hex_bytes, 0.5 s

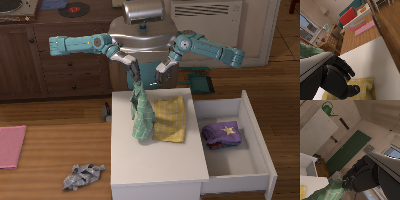R -77 1079 1417, 37 87 -34, 64 -50 -58, 0, tips 14 38 125, 22 51 126, 5 50 126. L 43 1259 1627, 0 100 0, 84 0 54, 24, tips 15 -27 124, 21 -66 126, 4 -66 125. Base. Camera 1600, -1 65 76, 100 2 0

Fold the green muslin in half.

800800800800800800FFF800800800800800800800800800800800800800800800BE6800800800800800800800800800800800800
